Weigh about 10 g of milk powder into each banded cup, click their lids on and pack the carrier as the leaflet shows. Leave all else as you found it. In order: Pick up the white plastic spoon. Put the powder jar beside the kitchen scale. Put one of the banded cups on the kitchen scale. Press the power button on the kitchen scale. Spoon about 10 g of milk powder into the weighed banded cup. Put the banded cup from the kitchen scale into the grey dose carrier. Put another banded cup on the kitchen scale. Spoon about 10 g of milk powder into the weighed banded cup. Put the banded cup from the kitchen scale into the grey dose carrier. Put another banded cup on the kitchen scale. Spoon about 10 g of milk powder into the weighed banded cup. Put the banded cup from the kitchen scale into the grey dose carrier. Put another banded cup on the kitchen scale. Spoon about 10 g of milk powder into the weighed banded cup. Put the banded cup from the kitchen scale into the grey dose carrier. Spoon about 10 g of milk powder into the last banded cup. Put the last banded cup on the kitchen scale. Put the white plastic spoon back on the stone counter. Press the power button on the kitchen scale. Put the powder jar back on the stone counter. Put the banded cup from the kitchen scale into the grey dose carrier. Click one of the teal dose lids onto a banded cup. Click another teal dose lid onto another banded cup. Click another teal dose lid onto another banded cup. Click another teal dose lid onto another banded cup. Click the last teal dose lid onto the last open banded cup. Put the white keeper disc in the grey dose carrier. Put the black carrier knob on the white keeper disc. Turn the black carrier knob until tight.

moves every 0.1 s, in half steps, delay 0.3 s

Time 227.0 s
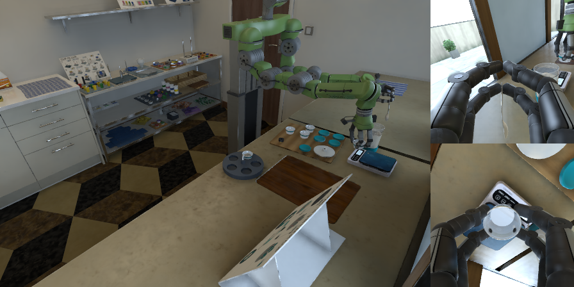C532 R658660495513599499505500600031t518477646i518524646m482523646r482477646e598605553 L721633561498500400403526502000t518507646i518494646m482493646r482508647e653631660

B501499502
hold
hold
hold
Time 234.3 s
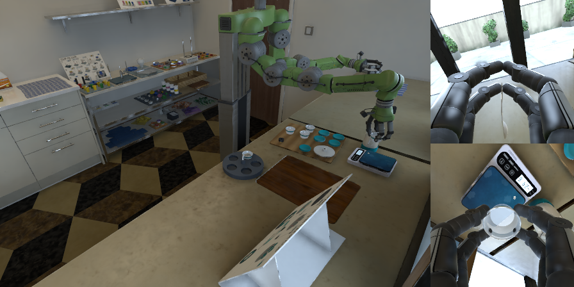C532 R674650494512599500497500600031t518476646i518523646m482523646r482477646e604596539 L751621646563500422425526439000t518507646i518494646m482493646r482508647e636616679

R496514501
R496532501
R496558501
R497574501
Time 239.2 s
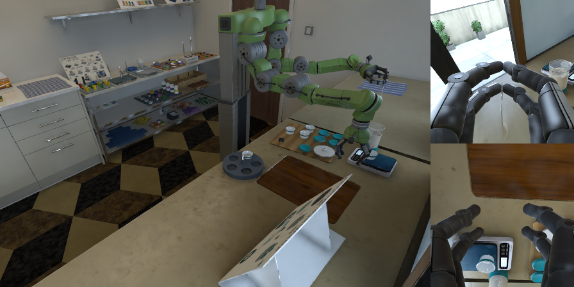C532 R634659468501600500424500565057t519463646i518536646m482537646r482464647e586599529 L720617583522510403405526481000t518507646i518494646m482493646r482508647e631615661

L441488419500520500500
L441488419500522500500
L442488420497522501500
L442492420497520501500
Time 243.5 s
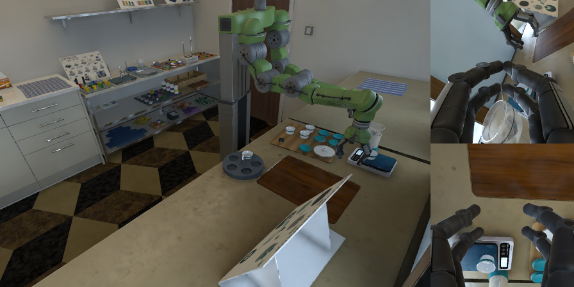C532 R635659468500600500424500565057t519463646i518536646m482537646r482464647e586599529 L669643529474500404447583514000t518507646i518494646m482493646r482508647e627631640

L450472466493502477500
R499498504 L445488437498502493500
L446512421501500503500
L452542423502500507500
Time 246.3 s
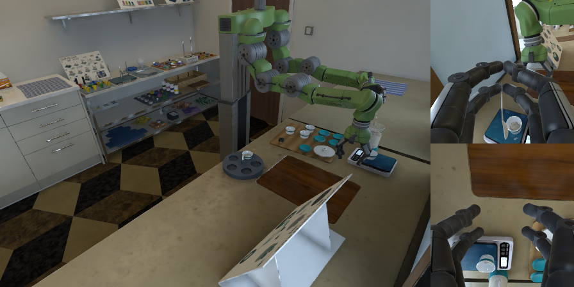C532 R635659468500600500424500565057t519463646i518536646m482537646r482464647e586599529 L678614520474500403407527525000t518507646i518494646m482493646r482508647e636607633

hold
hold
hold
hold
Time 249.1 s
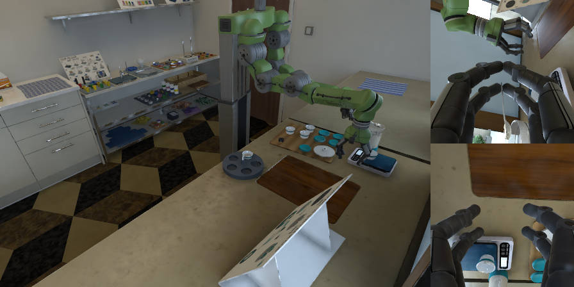C532 R635659468500600500424500565057t519463646i518536646m482537646r482464647e586599529 L657639524474500404477597506000t518507646i518494646m482493646r482508647e621630641

L464570437502500507500
L470568446503500509500
L491528465508498526500
L511482485513498544500
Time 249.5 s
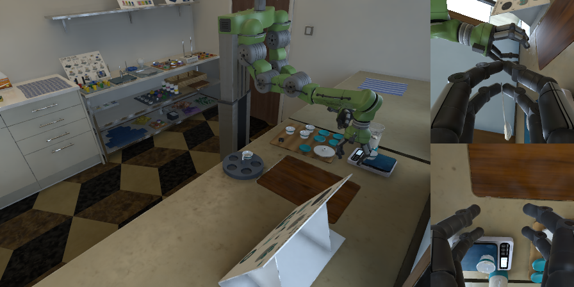C532 R635659468500600500424500565057t519463646i518536646m482537646r482464647e586599529 L647649508473500404473596507000t518507646i518494646m482493646r482508647e621630630

L523456495514500553500
L528450497515500556500
L536450493515500556500
L543454491515500556500
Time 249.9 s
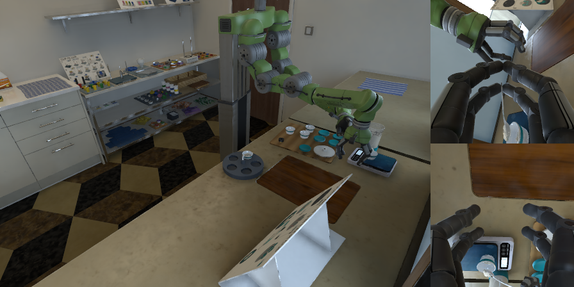C532 R635659468500600500424500565057t519463646i518536646m482537646r482464647e586599529 L648649502473500404448584514000t518507646i518494646m482493646r482508647e624626624

L550458489515500556500
L550466489514500553500
L542476493511500544500
L530482497509500530500
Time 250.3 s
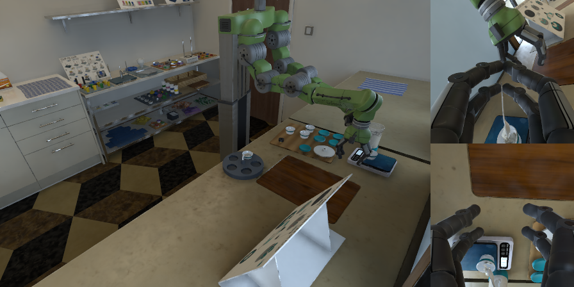C532 R635659468500600500424500565057t519463646i518536646m482537646r482464647e586599529 L659639499473500404416548523000t518507646i518494646m482493646r482508647e631615619

L520478511507500517500
L515468524503502505500
L519450544499506502500
L528432560499508502500
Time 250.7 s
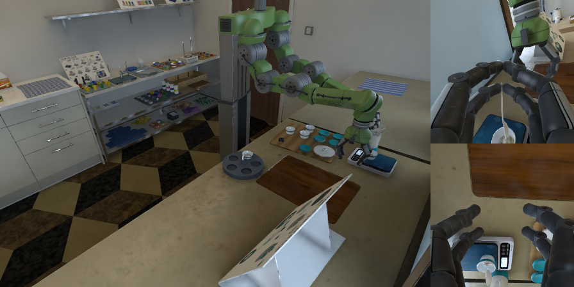C532 R635659468500600500424500565057t519463646i518536646m482537646r482464647e586599529 L665635498473500404408529526000t518507646i518494646m482493646r482508647e636609616

L534424568502508501500
L537426571500510500500
L542444577499512502500
L545464580501510503500
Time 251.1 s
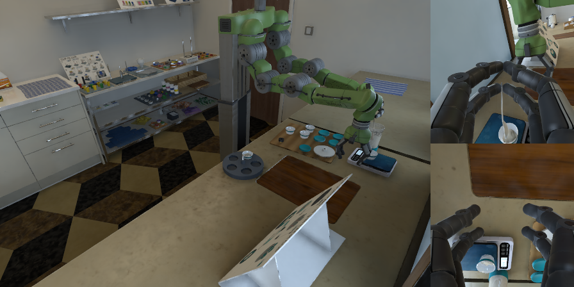C532 R635659468500600500424500565057t519463646i518536646m482537646r482464647e586599529 L671622509469500405409528530000t518507646i518494646m482493646r482508647e638607624

L535484565499508502500
L523494546499506502500
L511498525
Le508550501
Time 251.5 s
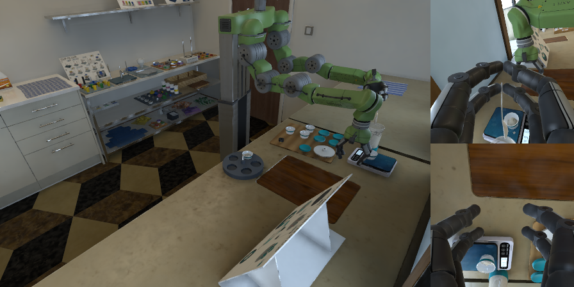C532 R635659468500600500424500565057t519463646i518536646m482537646r482464647e586599529 L680614524463500407410526536000t518507646i518494646m482493646r482508647e643604630

Le505552497
hold
hold
hold
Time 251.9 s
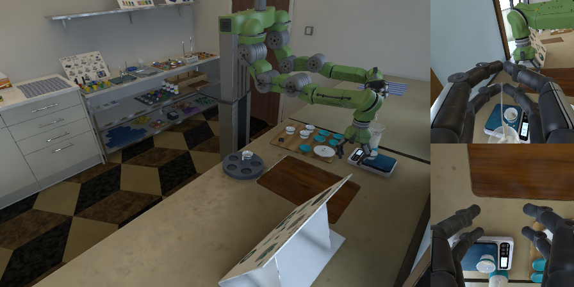C532 R635659468500600500424500565057t519463646i518536646m482537646r482464647e586599529 L682614527461500408411526537000t518507646i518494646m482493646r482508647e644604631

L498514499
L497532497499500502500
L495552496501500503500
L496568499501500503500
L497574501
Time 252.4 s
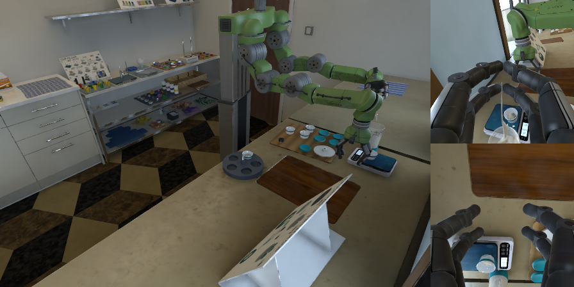C532 R635659468500600500424500565057t519463646i518536646m482537646r482464647e586599529 L681616526461500408411525537000t518507646i518494646m482493646r482508647e645605630

L497576501
L497568503499500497500
L494558504497500491500
L492538506492498478500
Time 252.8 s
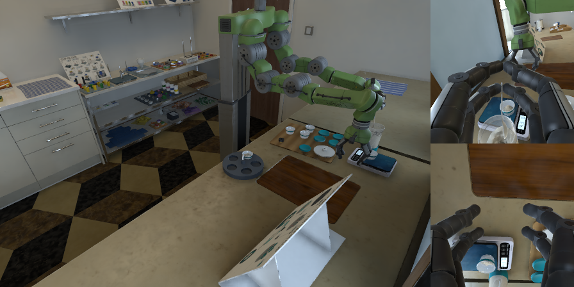C532 R635659468500600500424500565057t519463646i518536646m482537646r482464647e586599529 L681631525461500408411524538000t518507646i518494646m482493646r482508647e647610628

L487520506488498466500
L482510509484500461500
L479506512484500461500
L476502515484500461500
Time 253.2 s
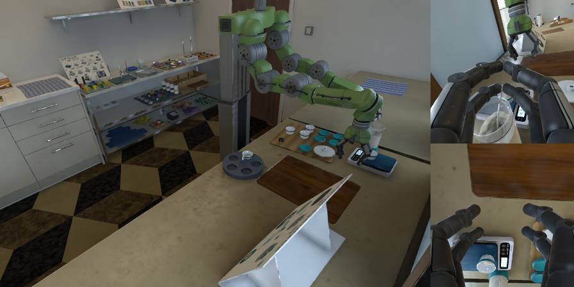C532 R635659468500600500424500565057t519463646i518536646m482537646r482464647e586599529 L680642525461500408414535536000t518507646i518494646m482493646r482508647e647615628

L471496518484500461500
L468488519484500461500
L466486520484500461500
L463496522481502456500
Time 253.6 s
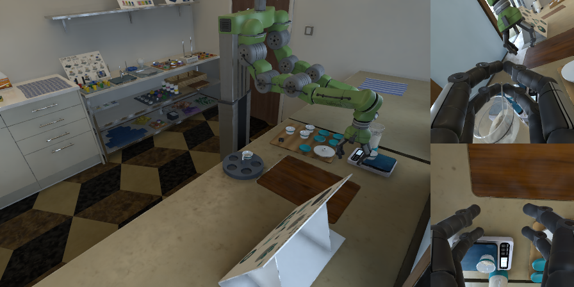C532 R635659468500600500424500565057t519463646i518536646m482537646r482464647e586599529 L675644528461500408431566529000t518507646i518494646m482493646r482508647e641621632

L461506523478502451500
L465494522478500453500
L470478515480500458500
L466472480488498473500
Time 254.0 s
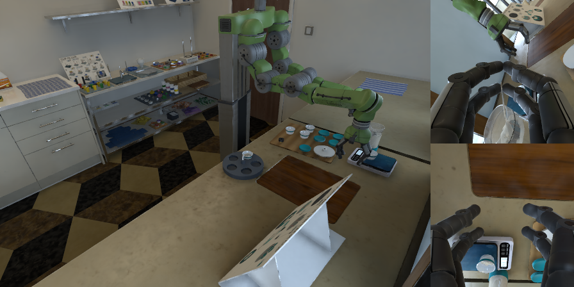C532 R635659468500600500424500565057t519463646i518536646m482537646r482464647e586599529 L667643532461501408458589518000t518507646i518494646m482493646r482508647e632628638

L460478444496496488500
L451498425498492499500
L449524420501490504500
L449548424503490505500
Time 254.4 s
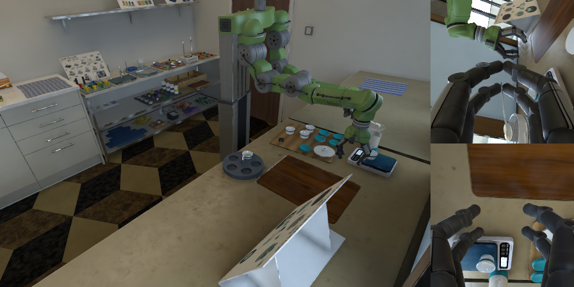C532 R635659468500600500424500565057t519463646i518536646m482537646r482464647e586599529 L661639529463500407477597509000t518507646i518494646m482493646r482508647e627630638

L453560432502490507500
L458564442503490509500
L468552449504490514500
L492512468509494530500
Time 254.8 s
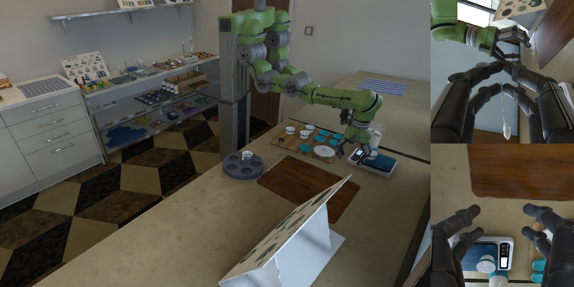C532 R635659468500600500424500565057t519463646i518536646m482537646r482464647e586599529 L651646512469500405475597508000t518507646i518494646m482493646r482508647e623631631

L513472487514498547500
L525454496515498551500
L528454497514500553500
L535454495514500553500
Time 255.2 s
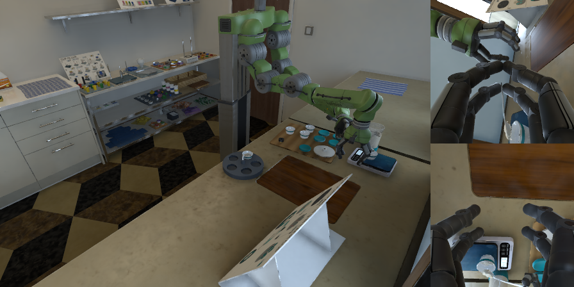C532 R635659468500600500424500565057t519463646i518536646m482537646r482464647e586599529 L647652502473499404459590511000t518507646i518494646m482493646r482508647e623628625

L543456491516500554500
L547460491514500553500
L547466491515500551500
L540476492511500542500
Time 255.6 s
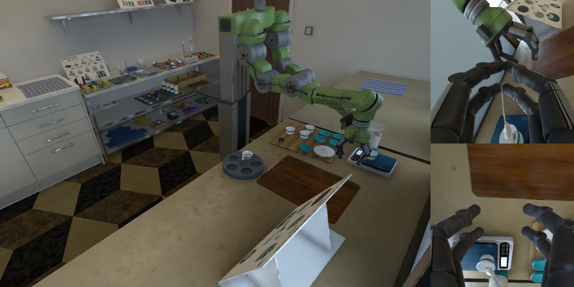C532 R635659468500600500424500565057t519463646i518536646m482537646r482464647e586599529 L654642501473500404427565520000t518507646i518494646m482493646r482508647e628619621

L530480497509500530500
L520480509505498516500
L516468520
L520446536499500502500
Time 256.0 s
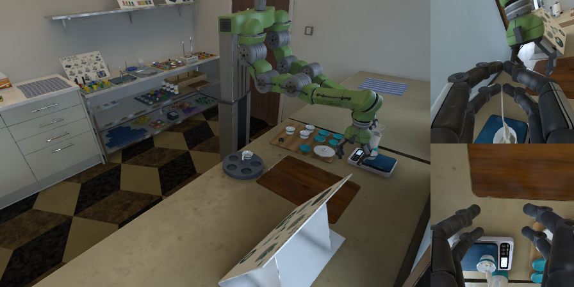C532 R635659468500600500424500565057t519463646i518536646m482537646r482464647e586599529 L663637498473500404409534525000t518507646i518494646m482493646r482508647e636610616

L527426551
L533424566501500503500
L535430573
L537446580499502502500
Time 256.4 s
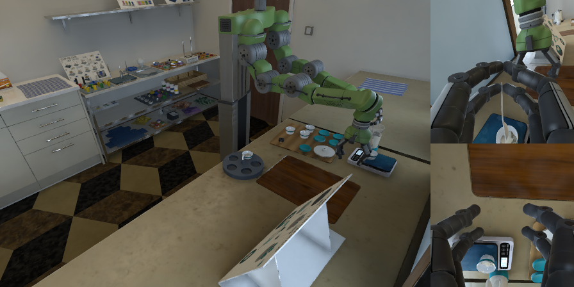C532 R635659468500600500424500565057t519463646i518536646m482537646r482464647e586599529 L668628503474499404408529525000t518507646i518494646m482493646r482508647e636608622

L539466580499502502500
L533486566
L521496545
L509500522
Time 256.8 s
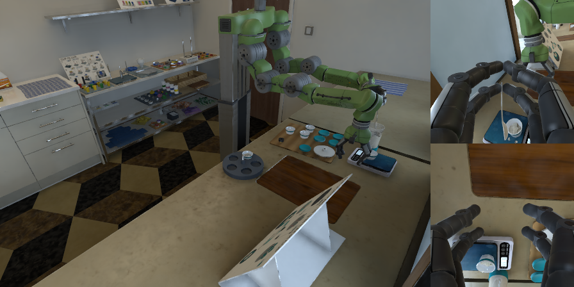C532 R635659468500600500424500565057t519463646i518536646m482537646r482464647e586599529 L677615518474500403407527525000t518507646i518494646m482493646r482508647e636606632

hold
hold
hold
hold
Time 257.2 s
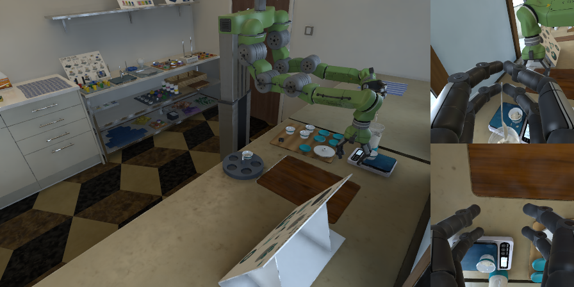C532 R635659468500600500424500565057t519463646i518536646m482537646r482464647e586599529 L681614526474500404407527525000t518507646i518494646m482493646r482508647e637606635

hold
L501514509501500503500
L502530513501500504500
L503552511501500504500
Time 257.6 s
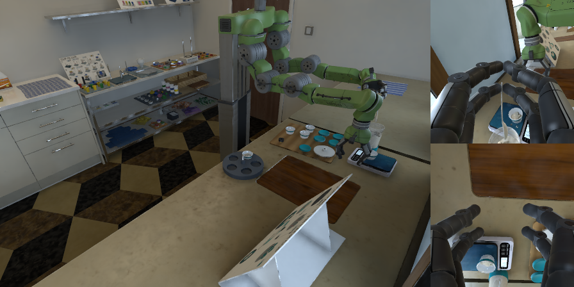C532 R635659468500600500424500565057t519463646i518536646m482537646r482464647e586599529 L681614526473500404407527526000t518507646i518494646m482493646r482508647e637606635

L501568509501500504500
L500576506
L498574506
L496572505499500497500
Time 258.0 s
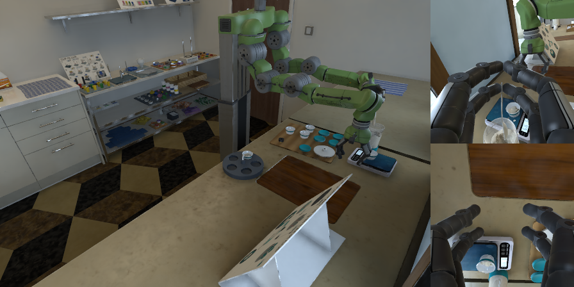C532 R635659468500600500424500565057t519463646i518536646m482537646r482464647e586599529 L682625527473500404406523526000t518507646i518494646m482493646r482508647e638610635

L496564505498498493500
L494540506494498479500
L489520507492500466500
L483512507491500459500
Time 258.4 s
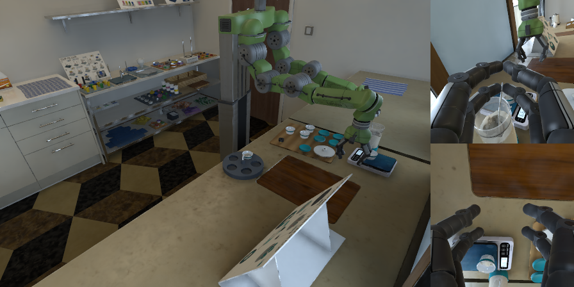C532 R635659468500600500424500565057t519463646i518536646m482537646r482464647e586599529 L681642528474500403407527525000t518507646i518494646m482493646r482508647e640616633

L478508508489500458500
L474502508488500460500
L472492509490500461500
L470484509489500463500
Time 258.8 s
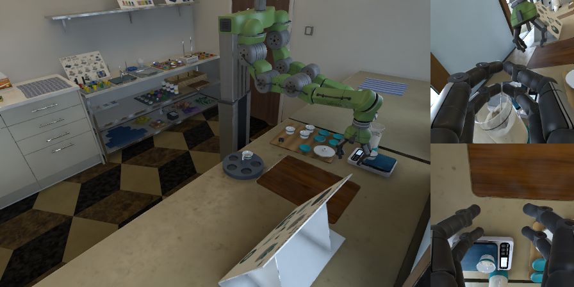C532 R635659468500600500424500565057t519463646i518536646m482537646r482464647e586599529 L678644528474500404418552522000t518507646i518494646m482493646r482508647e637621635

L465482509490500461500
L461492510487500456500
L456502511485502451500
L460498508485502449500
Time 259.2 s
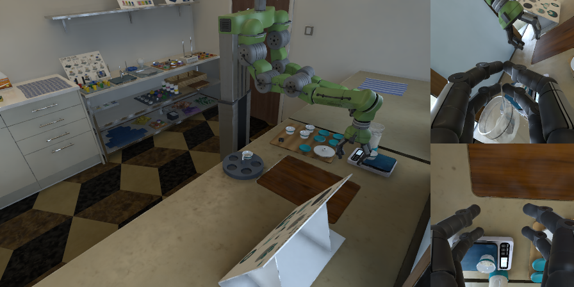C532 R635659468500600500424500565057t519463646i518536646m482537646r482464647e586599529 L672642530474500403437575517000t518507646i518494646m482493646r482508647e630624639

L463484503486500453500
L458476482490500467500
L451478456496500482500
L448492434
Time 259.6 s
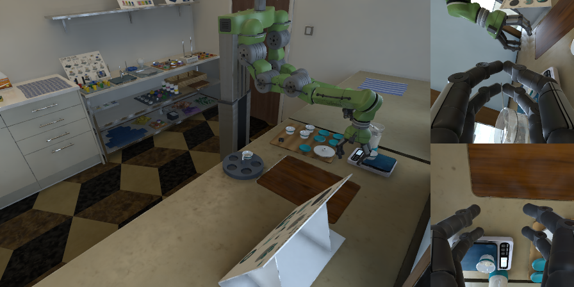C532 R635659468500600500424500565057t519463646i518536646m482537646r482464647e586599529 L664641531474500403469595508000t518507646i518494646m482493646r482508647e623629643

L449516426501500503500
L454542428502500507500
L463560435502500507500
L470564446501500509500
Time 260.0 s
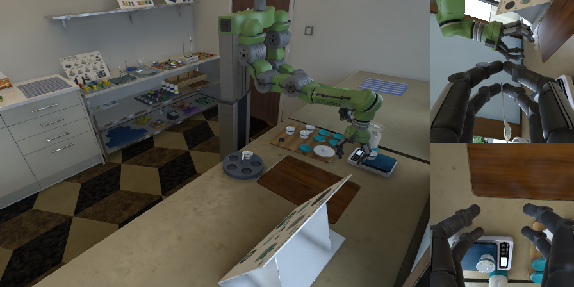C532 R635659468500600500424500565057t519463646i518536646m482537646r482464647e586599529 L653640517474500404476597507000t518507646i518494646m482493646r482508647e620628637

L477554454504498514500
L494516473509498530500
L514474490512500546500
L527452496514500553500
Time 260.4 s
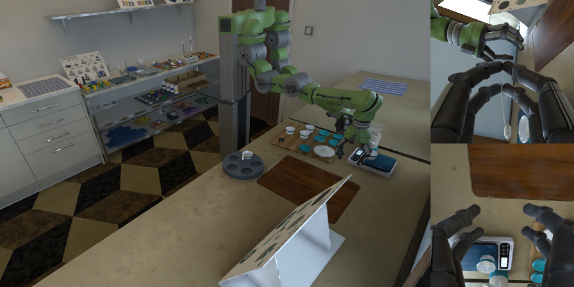C532 R635659468500600500424500565057t519463646i518536646m482537646r482464647e586599529 L646653504473500404469595508000t518507646i518494646m482493646r482508647e622629626

L531452496516500554500
L536452493514500553500
L543456491514500553500
L547462491514500553500
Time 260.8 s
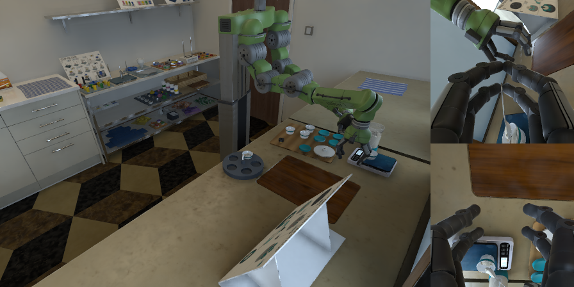C532 R635659468500600500424500565057t519463646i518536646m482537646r482464647e586599529 L650646501474500404437576517000t518507646i518494646m482493646r482508647e625622623

L547468491515500551500
L540474494511500542500
L530480497509500530500
L520478509505498516500
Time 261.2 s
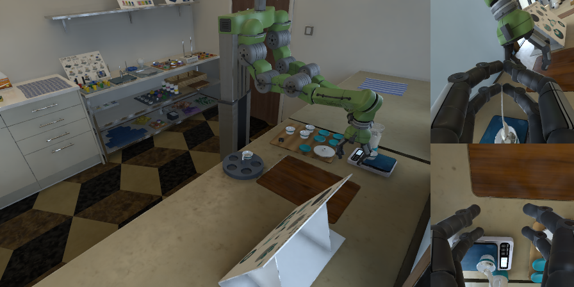C532 R635659468500600500424500565057t519463646i518536646m482537646r482464647e586599529 L660638499473499404413543524000t518507646i518494646m482493646r482508647e633612618

L516468520502498507500
L522448537
L529426552
L533422566499502502500
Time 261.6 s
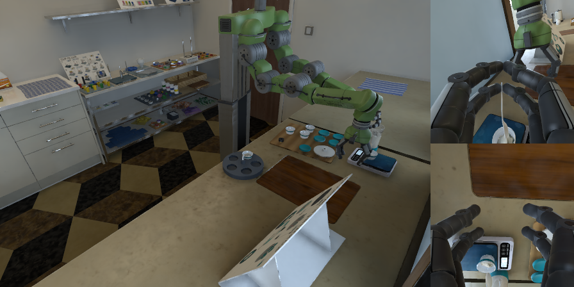C532 R635659468500600500424500565057t519463646i518536646m482537646r482464647e586599529 L666633499474500403407528525000t518507646i518494646m482493646r482508647e636609618

L535430573
L539448580501500503500
L539468580
L531484565499502502500
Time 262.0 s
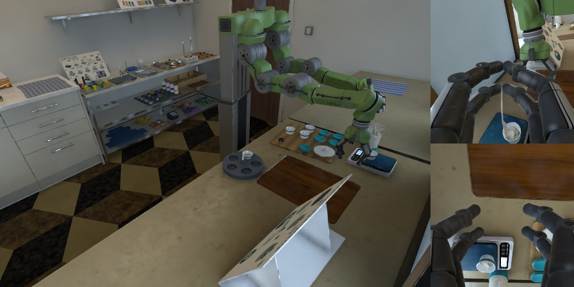C532 R635659468500600500424500565057t519463646i518536646m482537646r482464647e586599529 L673618512474500403407527525000t518507646i518494646m482493646r482508647e636606627

L519496544
L509500522
hold
hold
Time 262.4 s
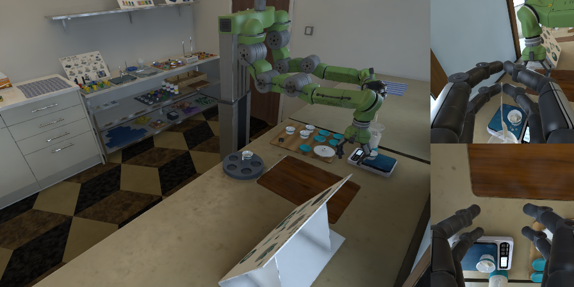C532 R635659468500600500424500565057t519463646i518536646m482537646r482464647e586599529 L680614525474500403407526525000t518507646i518494646m482493646r482508647e637606635

hold
hold
hold
hold
Le499552502
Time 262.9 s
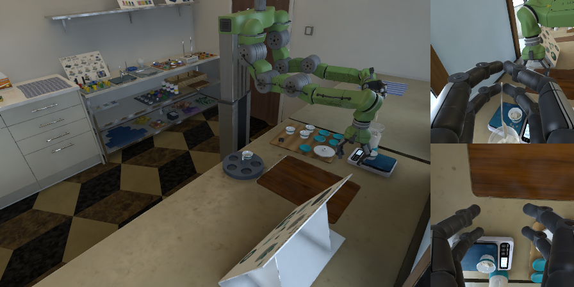C532 R635659468500600500424500565057t519463646i518536646m482537646r482464647e586599529 L681614526474500404407526526000t518507646i518494646m482493646r482508647e637606635

Le499552502
L496498505
hold
L499498504
hold
L500506500499500502500
L499520496
L497542495501500503500
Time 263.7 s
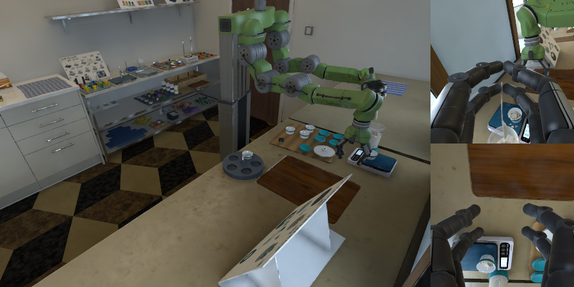C532 R635659468500600500424500565057t519463646i518536646m482537646r482464647e586599529 L681614526474500404407526526000t518507646i518494646m482493646r482508647e637606635

L497562497
L498574499501498503500
L499576502
L497574503
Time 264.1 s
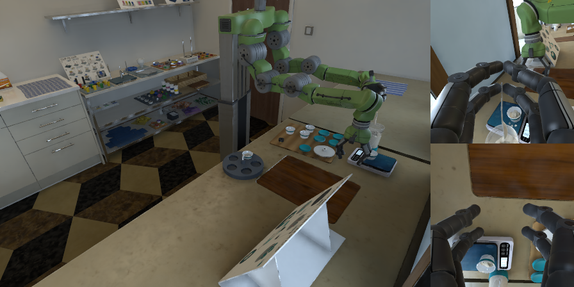C532 R635659468500600500424500565057t519463646i518536646m482537646r482464647e586599529 L681621524473500404406524526000t518507646i518494646m482493646r482508647e638609633

L495570503499500497500
L495552503494500485500
L491528503493500470500
L485512506490500461500
